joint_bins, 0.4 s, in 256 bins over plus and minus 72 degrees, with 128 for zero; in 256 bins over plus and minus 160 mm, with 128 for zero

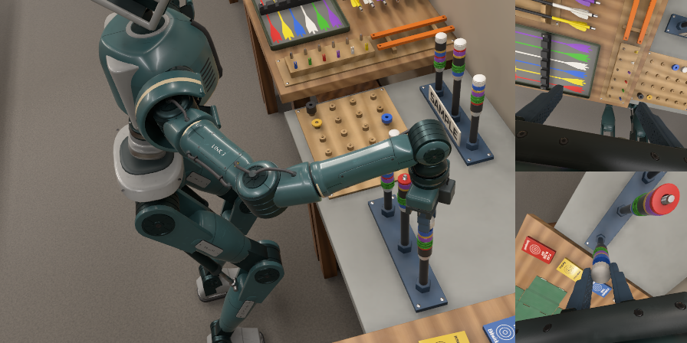R joints 99 69 -83 61 -94 104 -148, 466 -570 1026, 1 0 -100, 63 77 1, 26. L joints 136 38 -123 69 -57 101 -156, 507 303 1176, 0 0 -100, 0 -100 0, 110. Torso joints 363. Base. Camera 139 -1327 2049, 3 70 -72, 97 -20 -16

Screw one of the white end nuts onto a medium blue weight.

126 129 128 129 129 126 128 35 128 128 128 128 128 128 128 255 128 128 128 128
